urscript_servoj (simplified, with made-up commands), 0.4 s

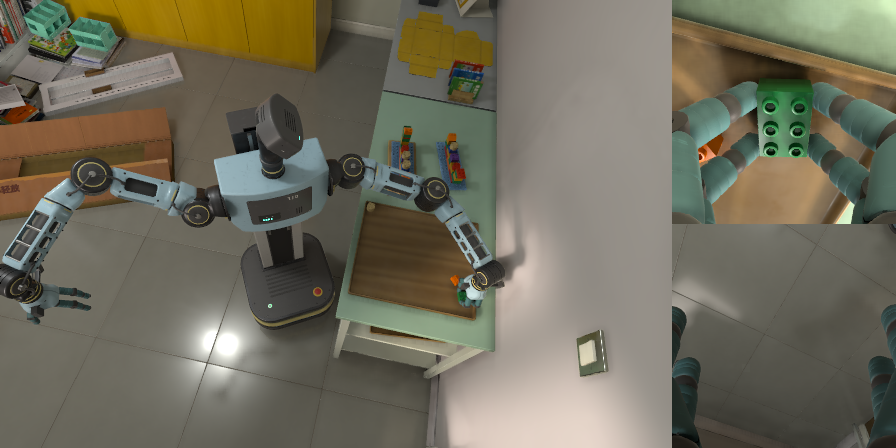R joints 32 131 -57 84 -54 79 50, 216 -670 228, 0 0 -100, 0 100 0, 112, tips 19 -66 131, 19 66 131, -19 66 131, -19 -66 131. L joints 70 66 -81 55 -92 78 -28, 488 563 24, 0 0 -100, 96 -27 0, 25, tips 19 21 130, 19 -20 130, -19 -21 130, -19 20 130. Torso joints 641. Base. Camera 747 -87 1358, -44 19 -88, 31 95 5
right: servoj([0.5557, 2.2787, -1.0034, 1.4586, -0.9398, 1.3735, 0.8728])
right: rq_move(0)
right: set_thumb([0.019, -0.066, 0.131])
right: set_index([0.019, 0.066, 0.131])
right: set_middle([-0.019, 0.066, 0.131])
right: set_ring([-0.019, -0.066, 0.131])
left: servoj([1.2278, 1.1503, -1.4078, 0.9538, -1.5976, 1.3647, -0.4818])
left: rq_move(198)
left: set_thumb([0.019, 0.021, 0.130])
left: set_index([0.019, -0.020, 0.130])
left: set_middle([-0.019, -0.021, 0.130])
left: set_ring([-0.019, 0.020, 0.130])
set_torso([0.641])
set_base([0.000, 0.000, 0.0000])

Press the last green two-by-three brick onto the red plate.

right: servoj([0.5577, 2.2809, -1.0052, 1.4604, -0.9392, 1.3731, 0.8720])
left: servoj([1.2769, 1.3355, -1.3782, 1.1581, -1.5976, 1.4555, -0.3306])
left: rq_move(232)
left: set_thumb([0.019, -0.003, 0.119])
left: set_index([0.019, 0.017, 0.109])
left: set_middle([-0.019, 0.016, 0.110])
left: set_ring([-0.019, -0.016, 0.110])
